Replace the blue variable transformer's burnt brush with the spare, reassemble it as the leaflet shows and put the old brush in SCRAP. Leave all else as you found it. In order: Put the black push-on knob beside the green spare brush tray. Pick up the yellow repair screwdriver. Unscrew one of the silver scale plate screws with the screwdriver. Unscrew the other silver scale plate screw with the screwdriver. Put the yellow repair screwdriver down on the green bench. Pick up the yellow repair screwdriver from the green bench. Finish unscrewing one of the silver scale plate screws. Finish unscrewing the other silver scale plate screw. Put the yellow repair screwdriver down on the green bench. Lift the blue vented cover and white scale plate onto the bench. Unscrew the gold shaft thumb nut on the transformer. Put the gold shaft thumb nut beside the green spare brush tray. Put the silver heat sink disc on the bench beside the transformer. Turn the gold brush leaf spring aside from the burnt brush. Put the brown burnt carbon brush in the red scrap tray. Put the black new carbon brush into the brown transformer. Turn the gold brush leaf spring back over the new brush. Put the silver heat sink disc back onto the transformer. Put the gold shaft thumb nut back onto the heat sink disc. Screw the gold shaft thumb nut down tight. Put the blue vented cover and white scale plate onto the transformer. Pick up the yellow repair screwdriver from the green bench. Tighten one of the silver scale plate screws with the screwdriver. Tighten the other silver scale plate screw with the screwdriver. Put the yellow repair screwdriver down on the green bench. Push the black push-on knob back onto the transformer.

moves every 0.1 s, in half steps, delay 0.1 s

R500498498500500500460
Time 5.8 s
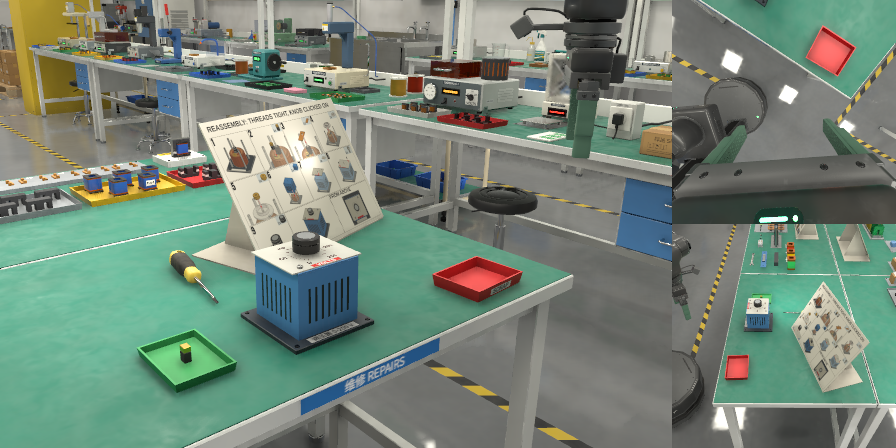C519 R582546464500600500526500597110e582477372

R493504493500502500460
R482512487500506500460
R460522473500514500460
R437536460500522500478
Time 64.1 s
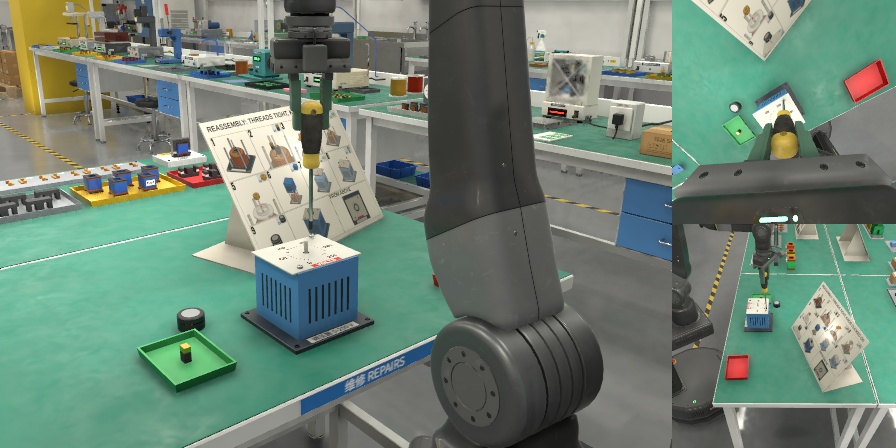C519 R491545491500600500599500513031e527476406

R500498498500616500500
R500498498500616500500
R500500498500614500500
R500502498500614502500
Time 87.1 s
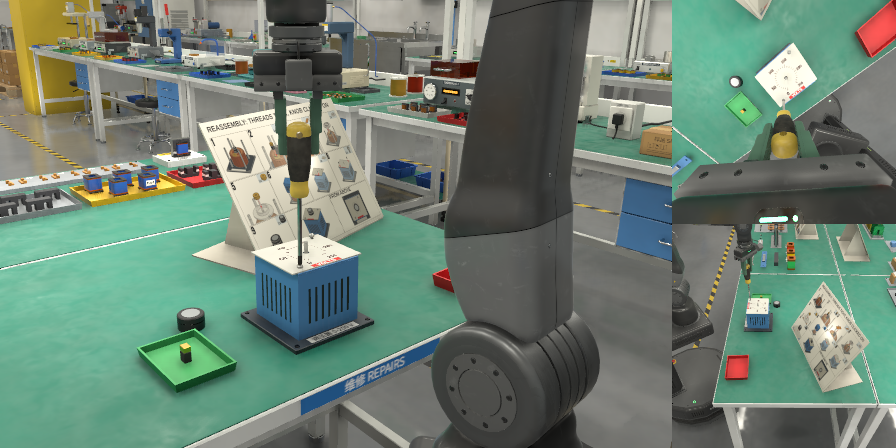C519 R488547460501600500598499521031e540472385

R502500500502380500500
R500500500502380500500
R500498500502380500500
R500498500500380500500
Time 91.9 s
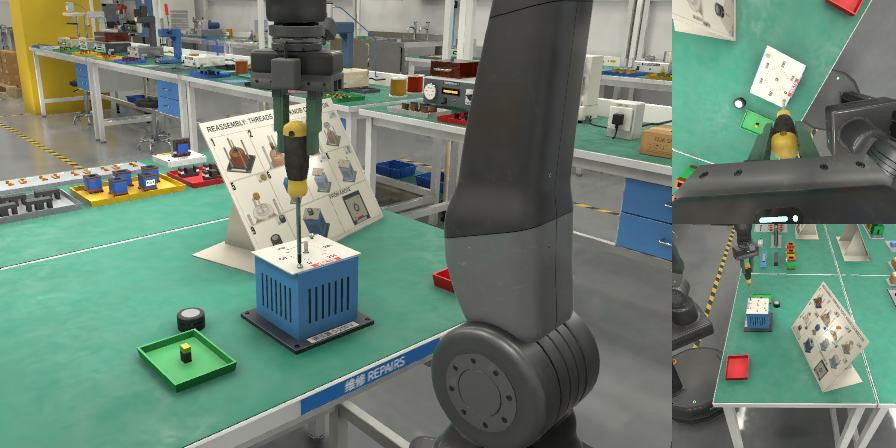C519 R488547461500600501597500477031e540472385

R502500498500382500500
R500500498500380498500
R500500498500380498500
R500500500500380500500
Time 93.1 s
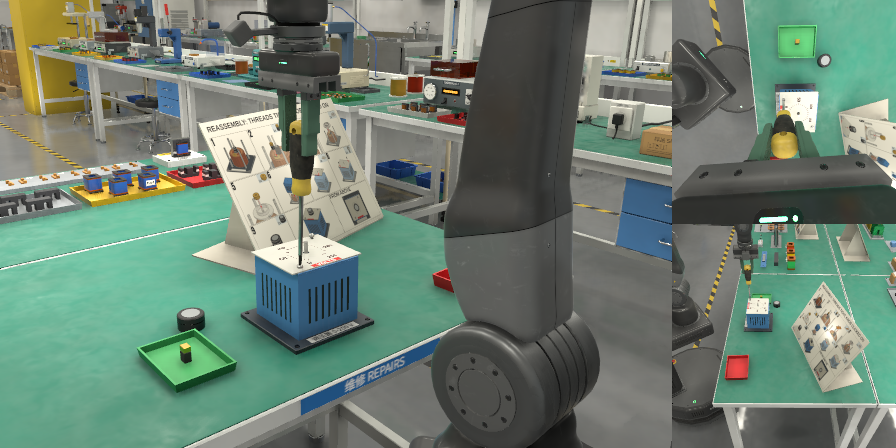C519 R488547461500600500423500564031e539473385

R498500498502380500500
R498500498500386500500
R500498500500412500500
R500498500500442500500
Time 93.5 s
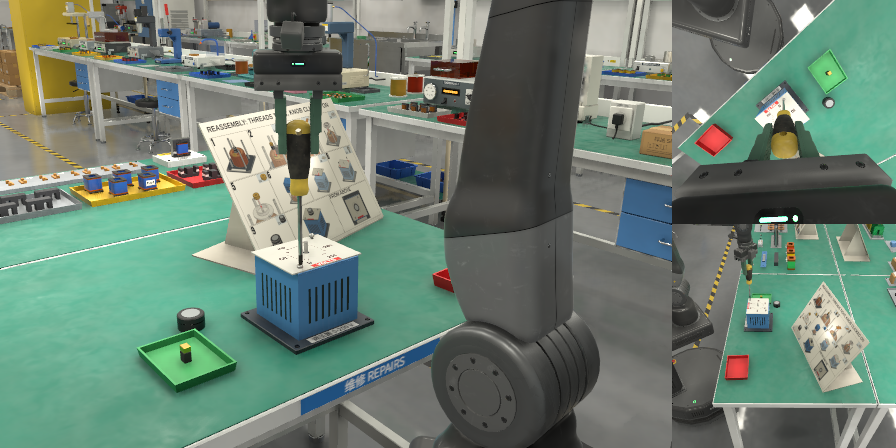C519 R488547461500600500402500482031e539472385

R500498498500470500500
hold
R500500498500498500500
hold
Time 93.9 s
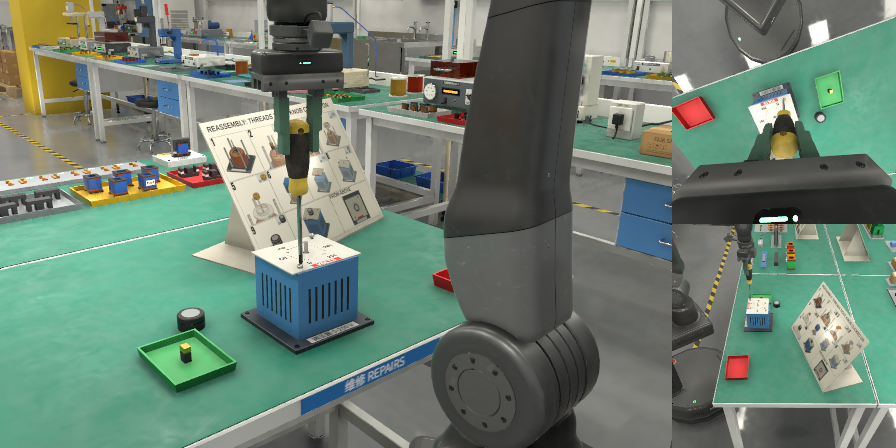C519 R488547461500600500410500456031e539472385

hold
R500494500500506500500
R500490498500518500500
R500488498500556500500
R500488498500594500500
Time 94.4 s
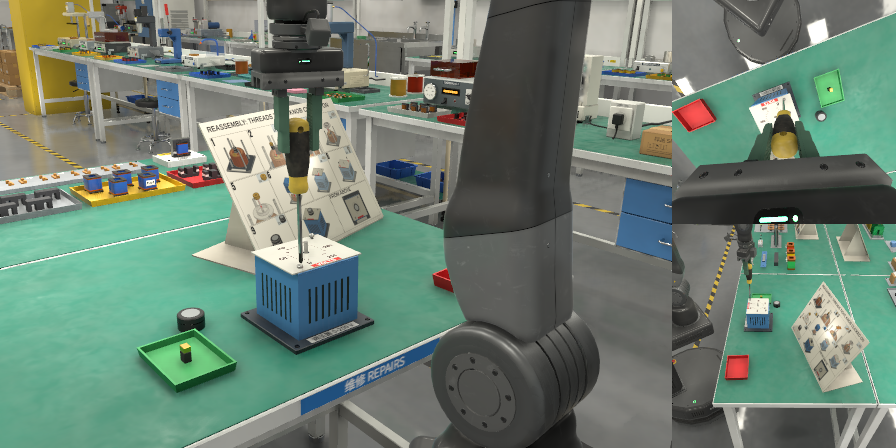C519 R488546461500600500408500461031e539472385

R500492498500610500500
R502498498500612500500
R502500498500614500500
R500498498500614500500
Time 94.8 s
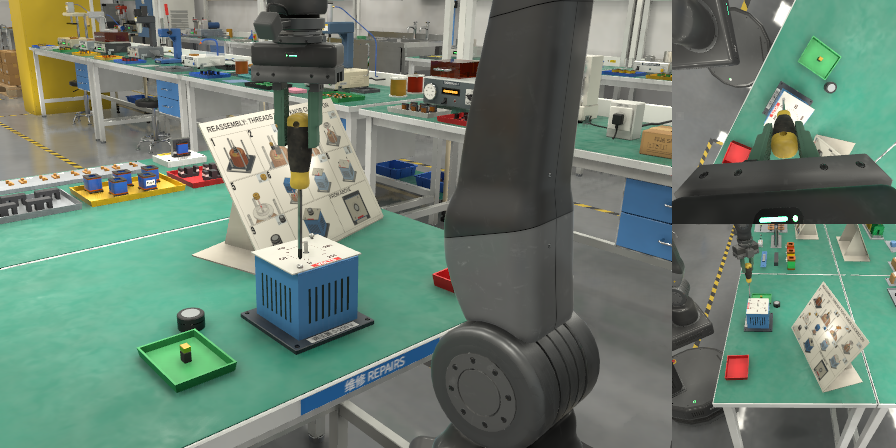C519 R488545461500600500406500535031e540472385

R500498498500614500500
R500498498500614500500
R500500498500616500500
R500500498500616500500
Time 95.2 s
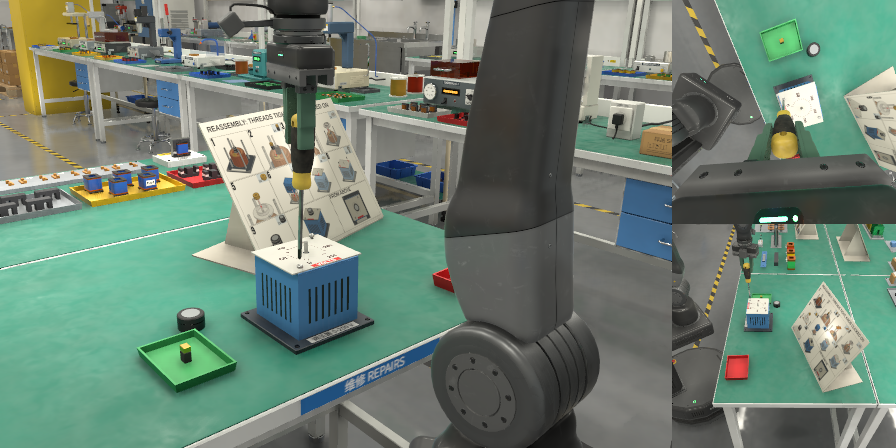C519 R488545461500600500465500594031e540472385

R500498498500614500500
R498498498500614500500
R498498498500614500500
R500500498500614502500
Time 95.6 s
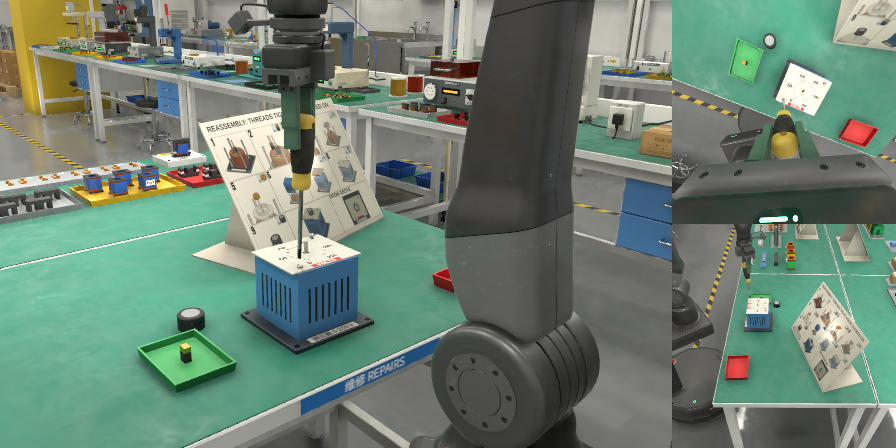C519 R488545461500600500548500588031e540472385

R500500498500614502500
R500498498500616500500
R498498500500616500500
R498498500500614500500
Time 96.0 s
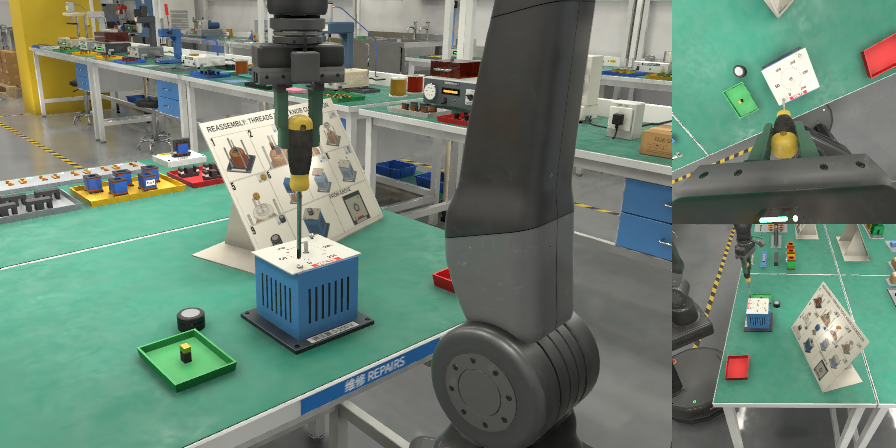C519 R488545460500600500598500521031e540472385

R498500500500614502500
R500500498500614502500
R500502498500614500500
R500506500500608500500
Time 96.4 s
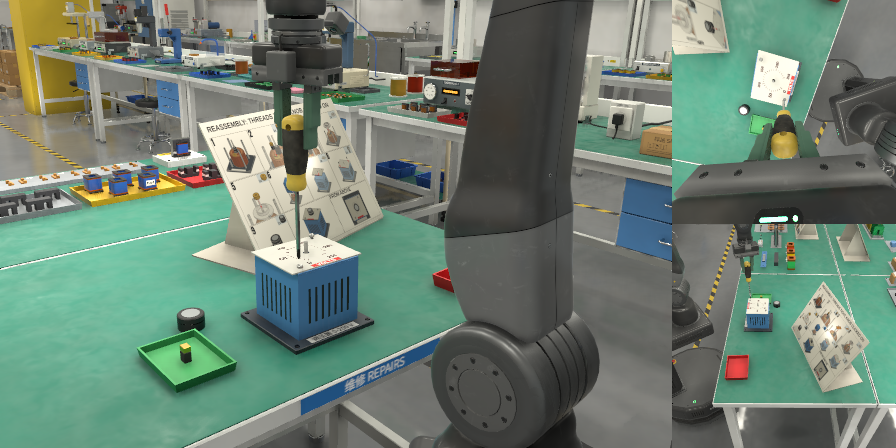C519 R488545461500600500580500440031e540472385

R500512500500574500500
R500514500500532500500
R500510498500492500500
R500504498500460500500
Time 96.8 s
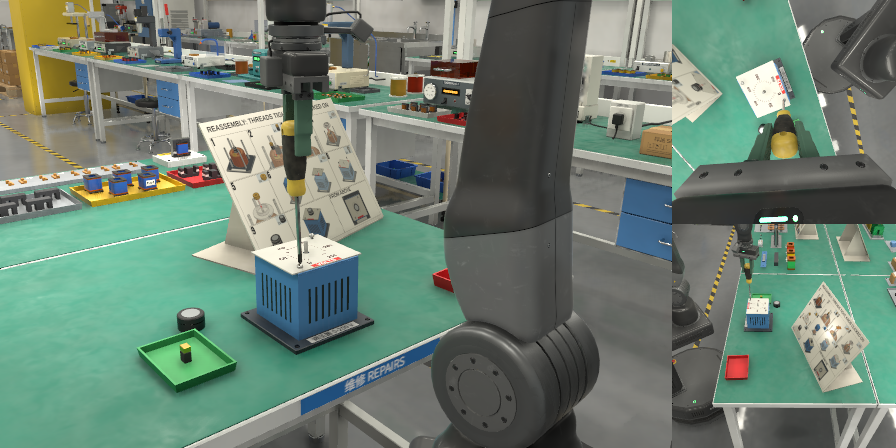C519 R488547461500600500537500407031e539472385

R500504498500424500500
R500504498500396500500
R500504498500382500500
R500504498500378500500
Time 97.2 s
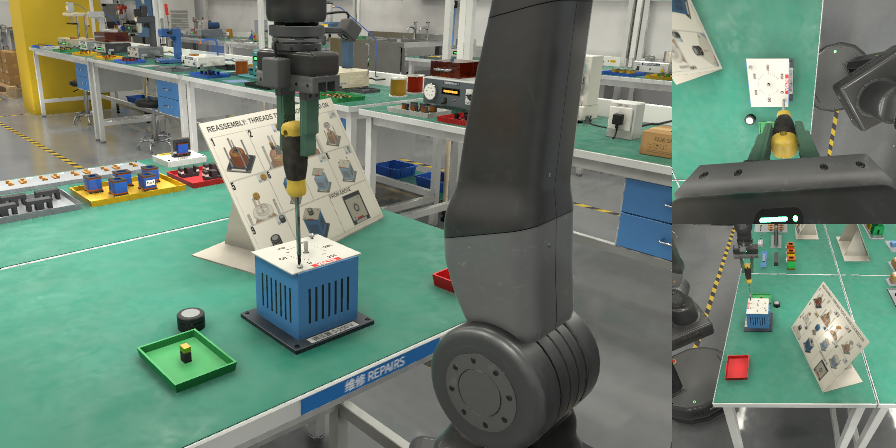C519 R488547461500600500577500436031e540472385

R502504498500378498500
R502504498500378498500
R502504498502378498500
R502506500502378498500
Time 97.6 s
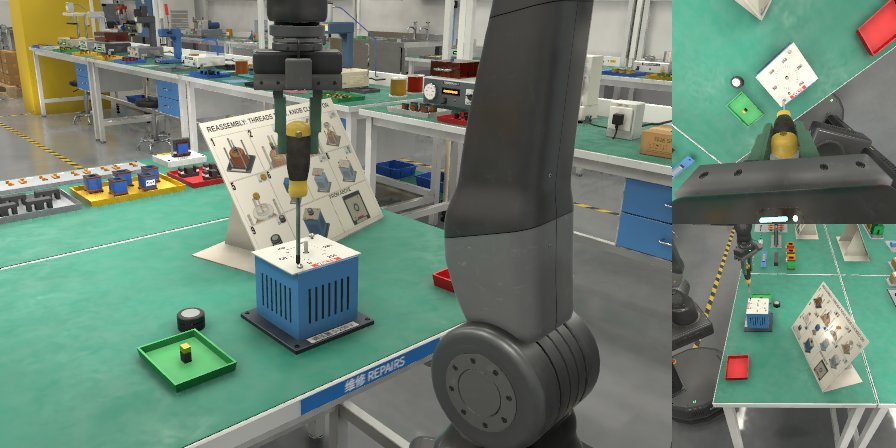C519 R488547460499600500598501520031e540472385

R502506500500378498500
R502506502500378498500
R502506502502378498500
R500506500502378498500
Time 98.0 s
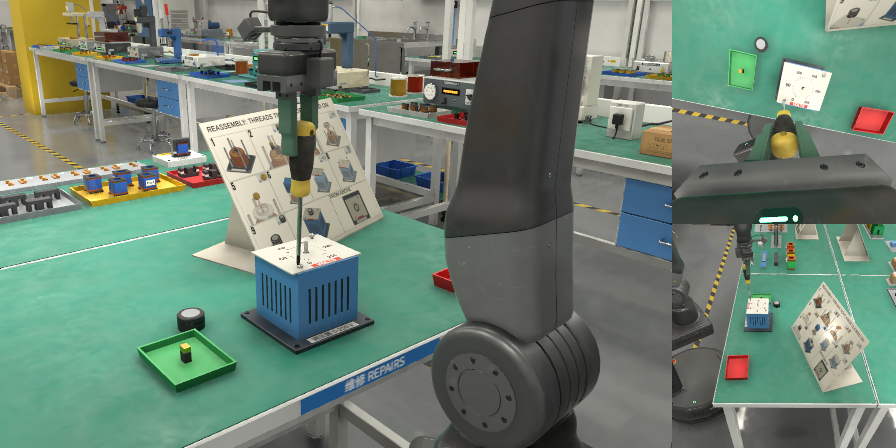C519 R488547460499600499546501589031e540472385

R500506502502378498500
R500506502502378500500
R500506502502378500500
R500506502504378501500
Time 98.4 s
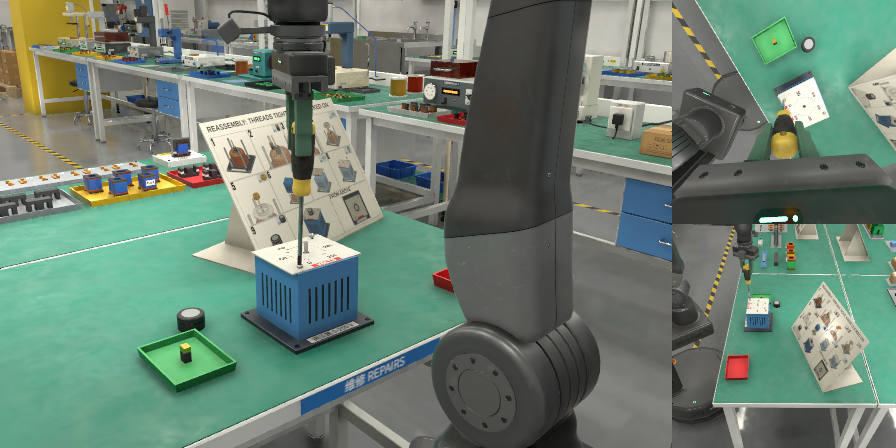C519 R489547461500600499459501591031e539472386

R498506502504378501500
R498506502502378500500
R498506502502378500500
R498506500502382500500
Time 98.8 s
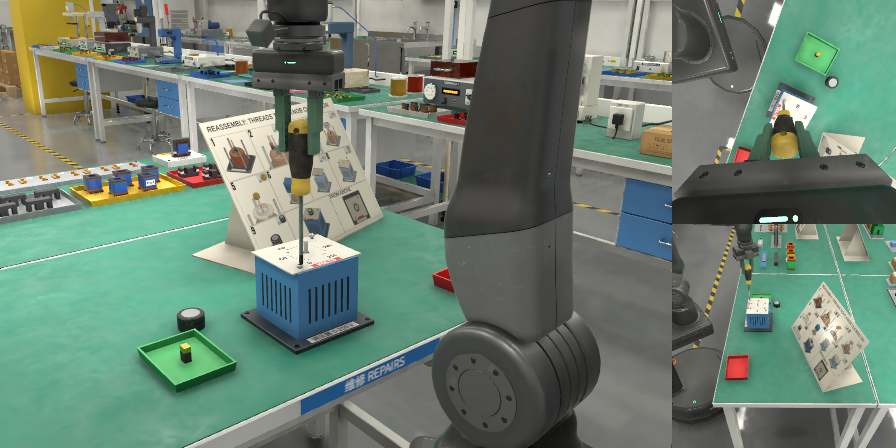C519 R488547461500600499403500526031e539473386

R498506500502408500500
R498504500502440500500
R500498500
R500490500502506502500
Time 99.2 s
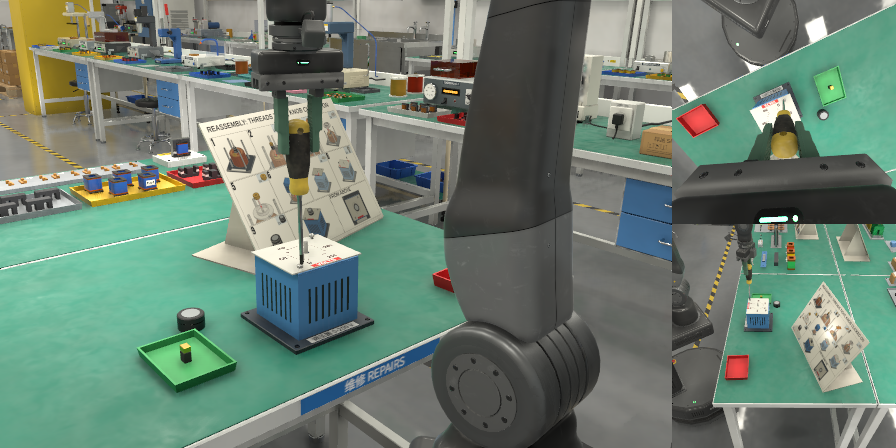C519 R488547461501600500408500460031e539473386

R500486500500552502500
R500488498500592500500
R500494498500610500500
R500496498500614500500
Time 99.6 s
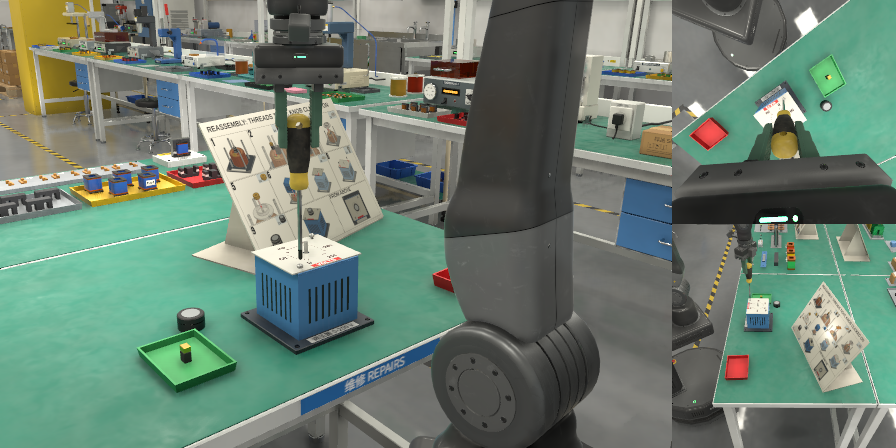C519 R488545461500600500400500493031e540473385

R502498498500614500500
R500500498500614500500
R500500498500614500500
R500498498500614500500
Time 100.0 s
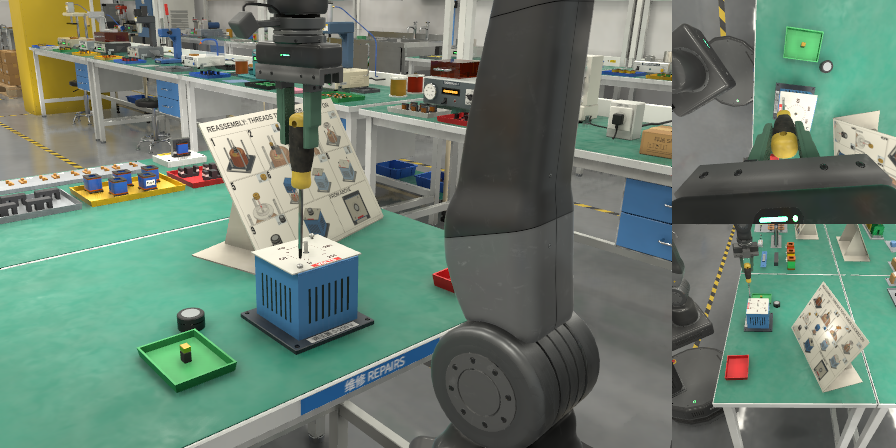C519 R488545461500600500429500571031e540472385

R500498498500614500500
R501500496500616500500
R500500498500616502500
R500498498500614502500
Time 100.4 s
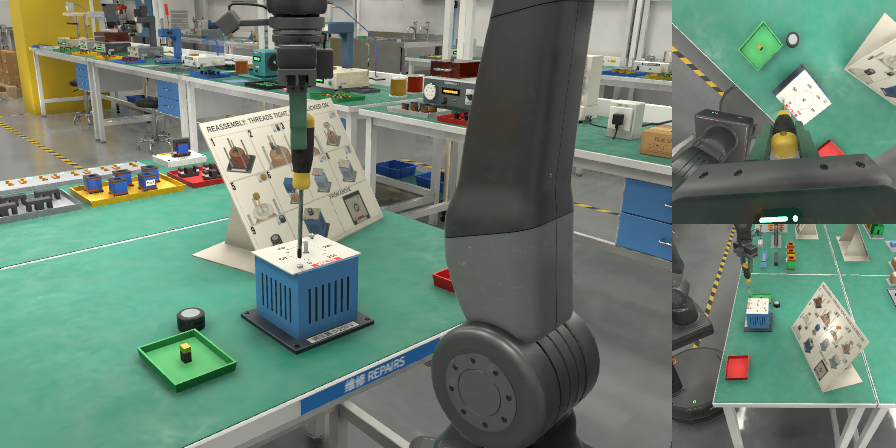C519 R488545461500600500507500600031e540472385

R500498498500614500500
R498500498500614500500
R498500498500614500500
R500498498500614502500
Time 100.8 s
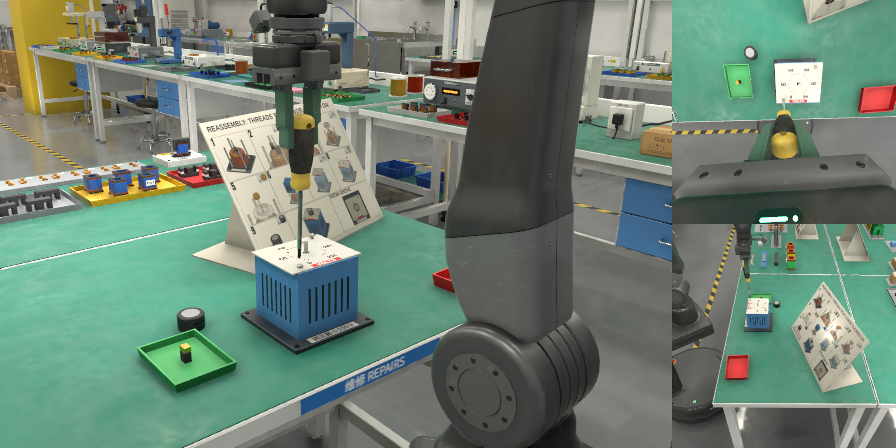C519 R488545460500600501580500560031e540472385

R500498500500616502500
R500498500500616502500
R498500500500614500500
R498500498500614500500
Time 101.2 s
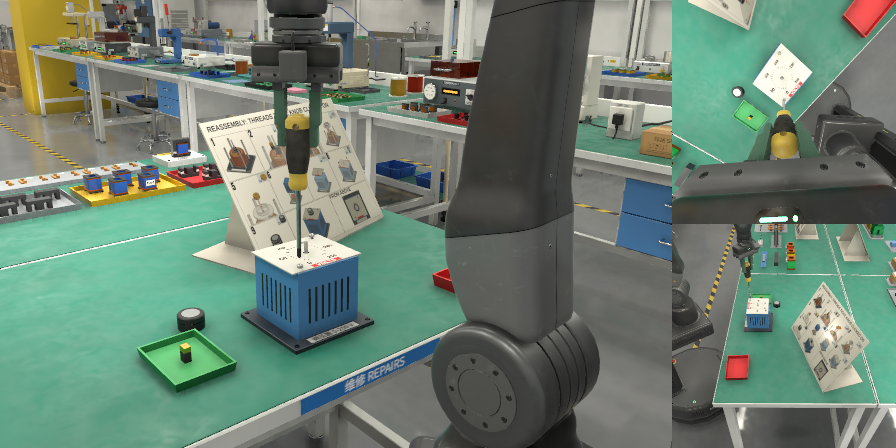C519 R488545461500600500598500478031e540472385

R498504500500614500500
R500506500500608502500
R500512500500574502500
R500514498500534500500
